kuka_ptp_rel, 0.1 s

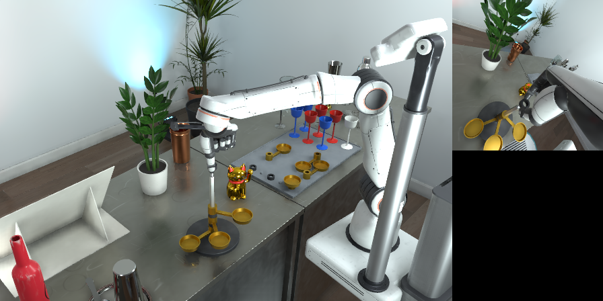R joints -57 10 91 -70 103 69, 457 357 315, 1 -2 -100, 77 -63 2, 12, tips 21 43 176, 23 89 178, 9 64 89, -15 61 79, -31 59 72. Torso joints 585. Base. Camera -532 1072 1115, 67 -52 -53, -61 -79 0

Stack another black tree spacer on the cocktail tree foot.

PTP_REL {A1 -0.07, A2 0.13, A3 0.04, A4 0.05, A5 -0.12, A6 0.20}
GRIP(0.0)
SET_thumb({thumb_x 0.0, thumb_y -3.0, thumb_z 1.0})
SET_index({index_x -0.5, index_y 2.5, index_z 1.0})
SET_middle({middle_x 0.1, middle_y 0.6, middle_z -1.4})
